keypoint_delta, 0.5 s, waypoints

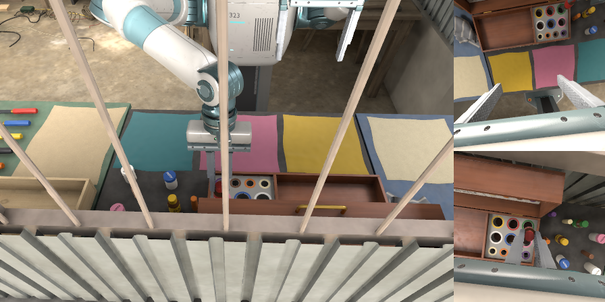R -21 612 405, -1 98 -21, -100 -1 4, 22. L 186 410 629, 0 100 0, -100 0 3, 128. Base. Camera 784, -1 77 64, 100 1 0

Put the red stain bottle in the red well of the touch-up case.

R559556488496499499505499498 L501500500499500500499500500 B500500500
